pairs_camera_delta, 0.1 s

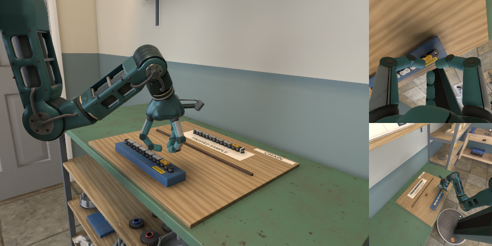R -47 75 678, 3 97 23, -35 23 -91, 24, tips 0 -20 137, 17 10 136, -18 10 137. Base. Camera 368, 3 -95 -30

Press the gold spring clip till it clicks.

position x=+1 y=-22 z=-7 rotation rx=+0.0 ry=+0.0 rz=+0.1 grip=-1 thumb thumb_x=+0 thumb_y=+0 thumb_z=+0 index index_x=+0 index_y=+0 index_z=+0 middle middle_x=+0 middle_y=+0 middle_z=+0 | base forward=+0 left=+0 turn_left=+0.0
